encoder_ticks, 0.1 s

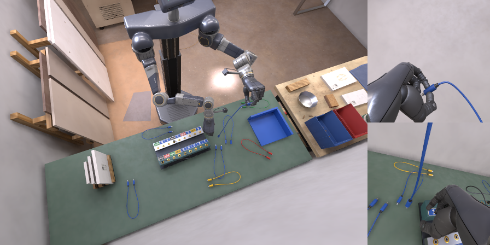R joints -6 65 -68 60 20 -80 94, 620 74 1013, 12 21 -97, 89 -46 1, 14, tips 15 26 124, 15 67 125, 6 44 75, -10 40 66, -22 40 59. L joints 41 81 -51 96 28 -52 43, 660 183 1422, 81 -16 -57, -57 4 -82, 1, tips 19 -35 106, 19 -56 107, 6 -45 63, -10 -43 56, -22 -42 51. Torso joints 694. Base. Camera 875 -243 2131, -32 13 -94, 34 94 1
1984,2782,1269,2732,2277,1139,3113,14,15,26,124,15,67,125,6,44,75,-10,40,66,-22,40,59,2519,2969,1468,3141,2368,1458,2534,1,19,-35,106,19,-56,107,6,-45,63,-10,-43,56,-22,-42,51,694,0,0,2048

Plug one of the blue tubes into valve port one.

1972,2788,1284,2697,2291,1163,3102,15,15,26,124,15,68,125,6,44,75,-10,41,67,-21,40,60,2519,2969,1468,3141,2368,1458,2534,0,21,-50,99,22,-41,96,6,-45,63,-10,-44,56,-22,-42,51,694,0,0,2048
